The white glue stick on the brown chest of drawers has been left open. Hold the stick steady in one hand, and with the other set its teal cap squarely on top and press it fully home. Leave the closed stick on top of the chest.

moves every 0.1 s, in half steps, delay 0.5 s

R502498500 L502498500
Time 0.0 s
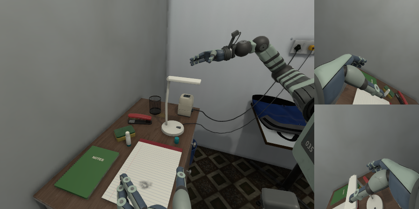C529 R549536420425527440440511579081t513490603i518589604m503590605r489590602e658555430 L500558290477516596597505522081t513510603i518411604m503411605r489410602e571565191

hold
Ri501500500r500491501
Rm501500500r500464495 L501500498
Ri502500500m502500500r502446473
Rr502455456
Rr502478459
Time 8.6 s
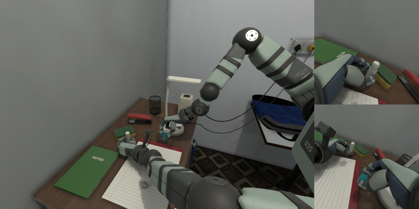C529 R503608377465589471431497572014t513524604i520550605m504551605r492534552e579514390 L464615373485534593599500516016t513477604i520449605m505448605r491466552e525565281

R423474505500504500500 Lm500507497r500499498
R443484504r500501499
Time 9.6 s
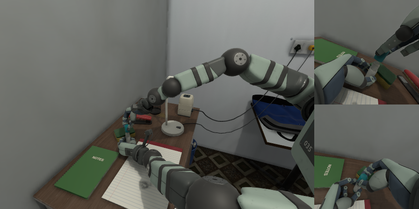C529 R466597377466590472436500577014t514524604i518550605m506551605r492536547e565529374 L464615373485534593599500516016t513478604i520449605m505449605r491465548e525565281

Rt503525491m498487494
R504498501t503526490m498486493
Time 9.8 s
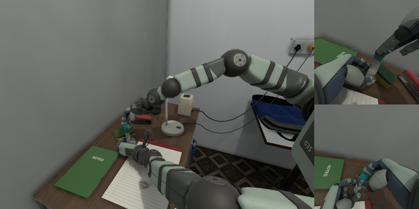C529 R466597378465590472437500577015t513523604i520549605m506551605r492536547e565529374 L464615373485534593599500516016t513478604i520449605m505449605r491464547e525565281

R505498503i498489496
Rt503527490
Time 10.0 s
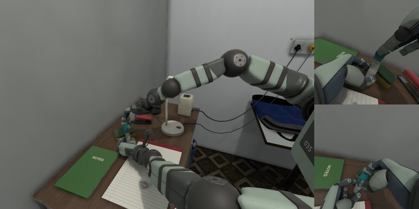C529 R466598377465590472436500577015t512523604i520549605m506551605r492537547e565529374 L464615373485534593599500516016t513478604i520449605m505449605r491464547e525565281

Rt503527489i498488495
Rt503528489m500486493
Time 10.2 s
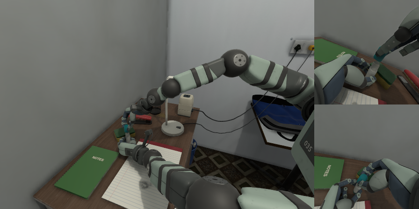C529 R466598377465590472436500577015t512523604i520549605m506551605r492537547e565529374 L464615373485534593599500516016t513478604i520449605m505449605r491464547e525565281

Rm500485492
R502502500501500496500t504529488i497487495
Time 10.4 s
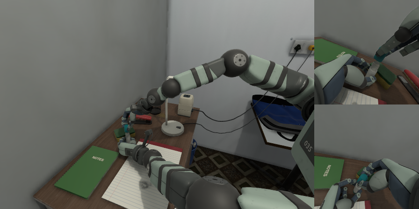C529 R466598378465590472437500577014t512523604i520549605m504551605r492537547e565529374 L464615373485534593599500516016t513478604i520449605m505449605r491464547e525565281

R498510500505500488500t504529487i497487494m501485492
R498516500505500488500t503530487i496486494m502485492
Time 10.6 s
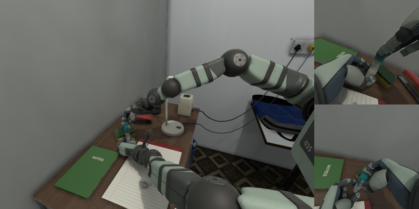C529 R466598378465590472436500577014t512524604i521550605m504551605r492537547e565529374 L464615373485534593599500516016t513478604i520449605m505449605r491464547e525565281

R500514498m503485492
R504514499m503485492
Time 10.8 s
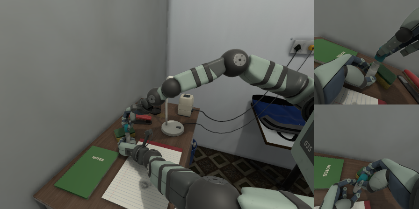C529 R466597378465590472436500577014t512524604i521549605m503551605r492537547e565529374 L464615373485534593599500516016t513478604i520449605m505449605r491464547e525565281

R504514501t501523491i499488495m502488494
R504512501i499489496
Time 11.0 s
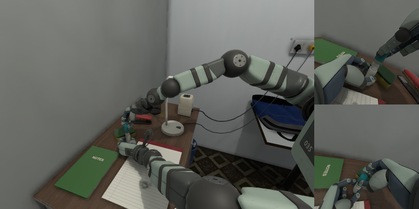C529 R466599378469591473436501577013t514524604i521549605m502550605r492537547e564531372 L464615374485534593599500516016t513478604i520449605m505449605r491464547e525565281

R504506501t500523491
R504504499502500500500t501525490i498488495m501487494
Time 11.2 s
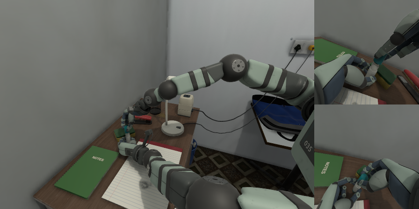C529 R466601378471592474437502577013t514524604i519550605m502550605r492537547e563533371 L464615373485534593599500516016t513478604i520449605m505449605r491464547e525565281

Rt501527489i498487494m500486493
Rt501530487i498485494m500485492
